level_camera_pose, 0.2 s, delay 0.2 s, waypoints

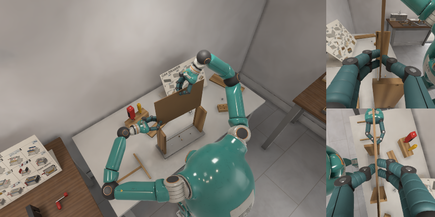R 78 874 770, -47 86 -20, -47 -6 88, 0, tips 0 -15 143, 12 -1 143, -12 -2 143. L -39 1063 697, 83 25 49, 50 2 -86, 0, tips 0 7 144, 12 -6 146, -12 -6 146. Base. Camera 1403, -1 80 60, 100 2 0
R520719443453586480453494588000t500500500i500500500m500500500 L490766424583525549550502414000t500500500i500500500m500500500 B500500500

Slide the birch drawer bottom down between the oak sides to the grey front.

R520719443452586480453494588000t500530484i500473479m500470475 L490766424583526549550502413000t500463470i500532479m500532479
